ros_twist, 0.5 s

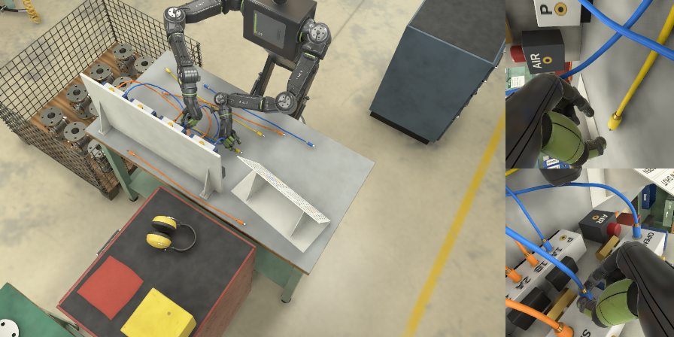R 647 -76 1020, 63 -28 -72, 3 94 -34, 1, tips 15 37 124, 16 60 125, 7 45 63, -10 43 56, -22 42 51. L 519 102 844, -4 74 -67, -100 -5 0, 17, tips 15 -25 124, 15 -70 126, 6 -44 74, -10 -40 65, -22 -39 59. Base. Camera 1390 687 2550, -42 -23 -88, -54 84 3

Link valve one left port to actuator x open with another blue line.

right_twist: {linear: {x: 0.030, y: -0.001, z: 0.000}, angular: {x: 0.00, y: 0.00, z: 0.00}}
right_gripper: {position: 0.001}
right_thumb: {thumb_x: 0.000, thumb_y: 0.000, thumb_z: 0.000}
right_index: {index_x: 0.000, index_y: 0.000, index_z: 0.000}
right_middle: {middle_x: 0.000, middle_y: 0.000, middle_z: 0.000}
right_ring: {ring_x: 0.000, ring_y: 0.000, ring_z: 0.000}
right_little: {little_x: 0.000, little_y: 0.000, little_z: 0.000}
left_twist: {linear: {x: -0.001, y: 0.000, z: 0.001}, angular: {x: 0.00, y: 0.00, z: 0.00}}
left_gripper: {position: 0.018}
left_thumb: {thumb_x: 0.000, thumb_y: 0.000, thumb_z: 0.000}
left_index: {index_x: 0.000, index_y: 0.000, index_z: 0.000}
left_middle: {middle_x: 0.000, middle_y: 0.000, middle_z: 0.000}
left_ring: {ring_x: 0.000, ring_y: 0.000, ring_z: 0.000}
left_little: {little_x: 0.000, little_y: 0.000, little_z: 0.000}
cmd_vel: {linear: {x: -0.001, y: 0.000}, angular: {z: 0.000}}
